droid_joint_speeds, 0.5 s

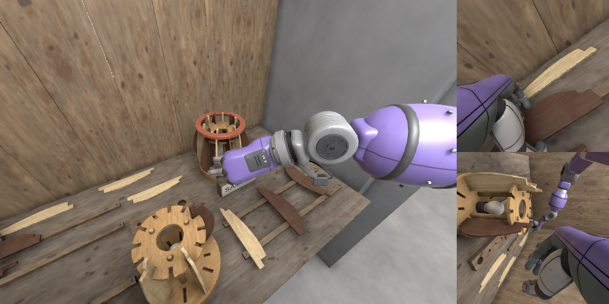R joints 108 56 -94 127 94 -26 -76, 438 -9 266, 68 42 -60, -53 85 -2, 16, tips 14 31 125, 24 62 126, 6 62 125, -10 40 66. L joints -1 67 10 71 66 -36 11, 372 654 18, 0 0 -100, -87 -50 0, 39, tips 16 -10 116, 15 -84 117, 6 -43 74, -10 -40 66. Torso joints 477. Base. Camera 148 -4 557, 77 -4 -64, -5 -100 0

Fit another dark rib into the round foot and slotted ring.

[0.00, 0.00, 0.00, 0.00, 0.00, 0.00, 0.00, 0.83, 0.000, 0.000, 0.000, 0.000, 0.000, 0.000, 0.000, 0.000, 0.000, 0.000, 0.000, 0.000, 0.03, -0.01, -0.03, -0.02, 0.00, 0.01, -0.01, 0.78, 0.000, -0.011, 0.005, 0.002, 0.015, 0.002, 0.000, 0.000, -0.005, 0.000, 0.000, -0.006, 0.000, 0.000, 0.000, 0.000]
